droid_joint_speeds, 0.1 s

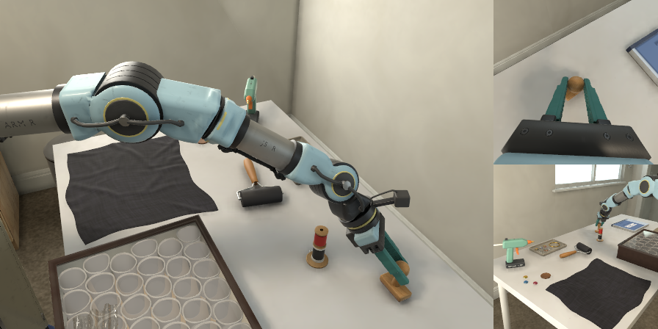R joints 67 76 0 45 -30 23 -138, 460 -957 61, 5 -64 -77, -100 -8 1, 30. Torso joints 664. Camera -139 -865 693, 76 29 -59, 36 -93 0

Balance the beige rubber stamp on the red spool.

[-0.03, -0.32, -0.01, 0.32, -0.01, 0.01, 0.03, 1.00, 0.000]
